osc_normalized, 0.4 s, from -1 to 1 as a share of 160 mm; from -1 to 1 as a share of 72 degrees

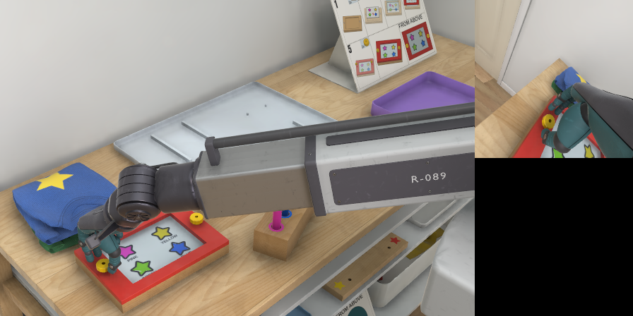R 619 402 60, -2 -2 -100, 100 6 -2, 36, tips 15 22 122, 24 72 123, 6 73 123, -9 30 77, -18 32 68. Base. Camera -114 811 842, 58 -59 -56, -70 -72 3

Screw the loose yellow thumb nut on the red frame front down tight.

[-0.011, 0.015, 0.004, 0.008, 0.001, 0.573, 0.21, 0.000, 0.000, 0.000, 0.000, 0.000, 0.000, 0.000, 0.000, 0.000, 0.000, 0.005, 0.007, 0.000, 0.001, 0.008, 0.000, 0.000, 0.000]
